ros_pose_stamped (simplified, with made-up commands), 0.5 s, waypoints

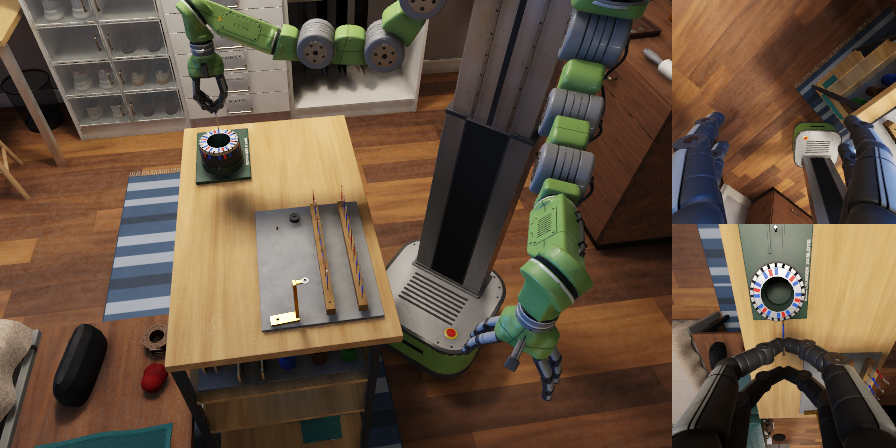R 393 -626 1078, 10 11 -99, -70 72 1, 0, tips 18 -5 146, 18 6 146, -18 4 145, -18 -5 145. L 655 346 1077, 0 0 -100, 0 -100 0, 126, tips 18 74 147, 18 -74 147, -18 -74 147, -18 74 147. Base. Camera 1185 342 1908, -55 -39 -74, -57 82 0
right_pose: {position: {x: 0.3925, y: -0.6261, z: 1.0779}, orientation: {x: -0.374, y: 0.924, z: 0.031, w: 0.068}}
right_gripper: {position: 0.0000}
right_thumb: {thumb_x: 0.0184, thumb_y: -0.0055, thumb_z: 0.1456}
right_index: {index_x: 0.0184, index_y: 0.0057, index_z: 0.1459}
right_middle: {middle_x: -0.0184, middle_y: 0.0042, middle_z: 0.1453}
right_ring: {ring_x: -0.0184, ring_y: -0.0052, ring_z: 0.1452}
left_pose: {position: {x: 0.6547, y: 0.3463, z: 1.0768}, orientation: {x: 1.000, y: 0.000, z: 0.000, w: 0.000}}
left_gripper: {position: 0.1261}
left_thumb: {thumb_x: 0.0184, thumb_y: 0.0740, thumb_z: 0.1466}
left_index: {index_x: 0.0184, index_y: -0.0741, index_z: 0.1465}
left_middle: {middle_x: -0.0184, middle_y: -0.0741, middle_z: 0.1465}
left_ring: {ring_x: -0.0184, ring_y: 0.0741, ring_z: 0.1465}
base: {forward: 0.0000, left: 0.0000, turn_left: 0.000}

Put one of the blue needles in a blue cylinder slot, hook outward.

right_pose: {position: {x: 0.3763, y: -0.6656, z: 1.0800}, orientation: {x: -0.375, y: 0.924, z: 0.027, w: 0.066}}
right_thumb: {thumb_x: 0.0184, thumb_y: 0.0194, thumb_z: 0.1295}
right_index: {index_x: 0.0184, index_y: -0.0302, index_z: 0.1201}
right_middle: {middle_x: -0.0184, middle_y: -0.0299, middle_z: 0.1202}
right_ring: {ring_x: -0.0184, ring_y: 0.0290, ring_z: 0.1209}
left_pose: {position: {x: 0.6547, y: 0.3466, z: 1.0766}, orientation: {x: 1.000, y: 0.000, z: 0.000, w: 0.001}}
base: {forward: 0.0000, left: -0.0001, turn_left: 0.000}
